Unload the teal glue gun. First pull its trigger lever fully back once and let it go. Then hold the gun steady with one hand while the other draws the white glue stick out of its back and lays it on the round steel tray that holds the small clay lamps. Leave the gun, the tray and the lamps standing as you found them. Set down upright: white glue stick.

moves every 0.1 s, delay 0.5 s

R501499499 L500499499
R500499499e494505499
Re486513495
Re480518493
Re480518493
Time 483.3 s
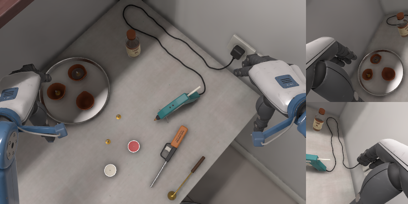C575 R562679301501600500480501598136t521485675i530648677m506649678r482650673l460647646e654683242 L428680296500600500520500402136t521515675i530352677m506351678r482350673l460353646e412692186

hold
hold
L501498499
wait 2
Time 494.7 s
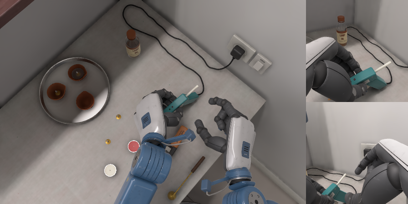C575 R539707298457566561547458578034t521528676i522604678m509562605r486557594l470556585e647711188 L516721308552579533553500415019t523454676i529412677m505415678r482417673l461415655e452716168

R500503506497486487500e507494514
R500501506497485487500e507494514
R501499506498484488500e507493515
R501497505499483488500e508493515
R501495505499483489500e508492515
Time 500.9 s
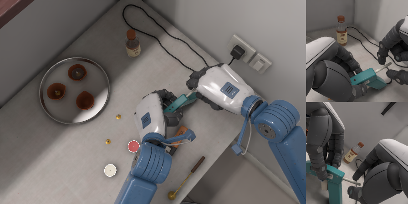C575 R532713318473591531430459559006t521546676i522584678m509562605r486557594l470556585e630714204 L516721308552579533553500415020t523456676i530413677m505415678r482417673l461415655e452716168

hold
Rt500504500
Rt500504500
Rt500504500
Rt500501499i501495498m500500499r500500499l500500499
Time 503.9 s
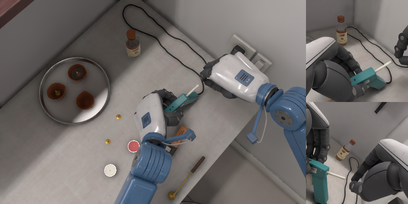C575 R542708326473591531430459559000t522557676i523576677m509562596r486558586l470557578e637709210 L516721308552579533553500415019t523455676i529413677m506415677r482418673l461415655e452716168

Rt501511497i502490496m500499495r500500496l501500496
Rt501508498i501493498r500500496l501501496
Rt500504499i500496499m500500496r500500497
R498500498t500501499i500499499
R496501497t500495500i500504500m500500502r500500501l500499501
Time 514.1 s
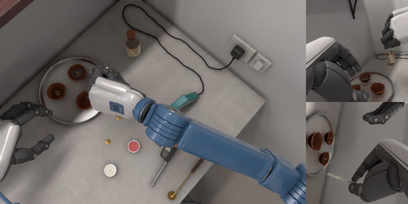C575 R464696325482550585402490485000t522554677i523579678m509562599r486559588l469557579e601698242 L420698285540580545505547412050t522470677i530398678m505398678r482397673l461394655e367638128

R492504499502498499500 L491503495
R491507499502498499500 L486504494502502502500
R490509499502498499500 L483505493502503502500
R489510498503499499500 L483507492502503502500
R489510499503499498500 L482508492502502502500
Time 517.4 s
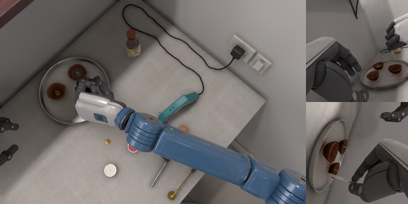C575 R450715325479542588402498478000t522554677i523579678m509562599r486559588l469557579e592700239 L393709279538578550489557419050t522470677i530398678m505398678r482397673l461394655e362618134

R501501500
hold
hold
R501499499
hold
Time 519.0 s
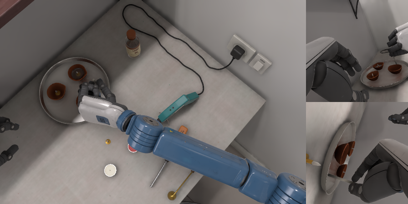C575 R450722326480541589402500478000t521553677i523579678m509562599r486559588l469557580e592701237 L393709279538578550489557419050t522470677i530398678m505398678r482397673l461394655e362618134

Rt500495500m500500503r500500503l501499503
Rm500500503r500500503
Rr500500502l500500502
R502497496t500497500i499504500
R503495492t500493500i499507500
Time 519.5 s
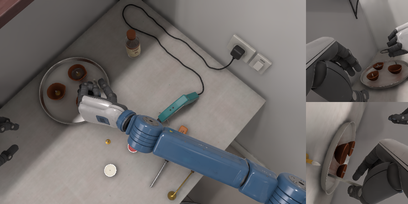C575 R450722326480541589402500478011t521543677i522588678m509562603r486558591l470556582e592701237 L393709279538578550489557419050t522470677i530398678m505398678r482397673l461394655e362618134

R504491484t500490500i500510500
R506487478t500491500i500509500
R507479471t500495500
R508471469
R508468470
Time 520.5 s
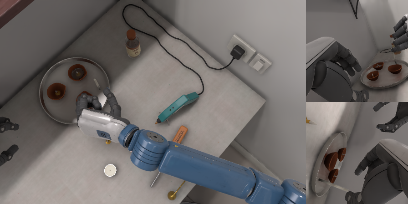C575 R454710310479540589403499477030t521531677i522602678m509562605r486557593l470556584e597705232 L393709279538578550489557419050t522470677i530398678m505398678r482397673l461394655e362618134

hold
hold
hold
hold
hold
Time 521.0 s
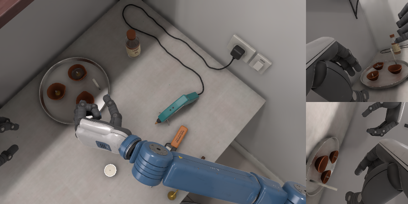C575 R455703305480541589402500478030t521531677i522602678m509562605r486557593l470556584e597705231 L393709279538578550489557419050t522470677i530398678m505398678r482397673l461394655e362618134

hold
hold
hold
hold
hold
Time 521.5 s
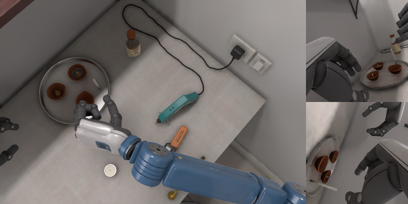C575 R455703305480541589402500478030t521531677i522602678m509562605r486557593l470556584e597705231 L393709279538578550489557419050t522470677i530398678m505398678r482397673l461394655e362618134

hold
hold
hold
hold
hold
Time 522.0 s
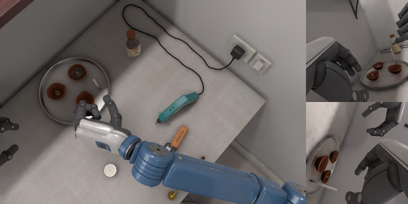C575 R455703305480541589402500478030t521531677i522602678m509562605r486557593l470556584e597705231 L393709279538578550489557419050t522470677i530398678m505398678r482397673l461394655e362618134

done
